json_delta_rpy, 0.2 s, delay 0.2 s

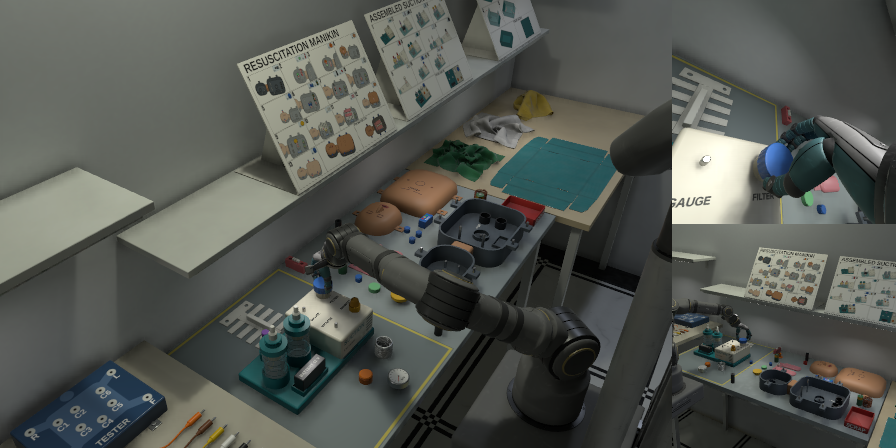R 610 4 119, 0 1 -100, 83 -55 -1, 38, tips 10 13 104, 21 64 105, 5 65 105. Base. Camera -68 885 1018, 49 -68 -55, -81 -58 0

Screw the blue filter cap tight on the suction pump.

{"arm": {"position": {"x": -0.4, "y": 0.3, "z": 0.1}, "rotation": {"roll": -0.1, "pitch": 0.0, "yaw": -8.8}, "grip": 0.28}}
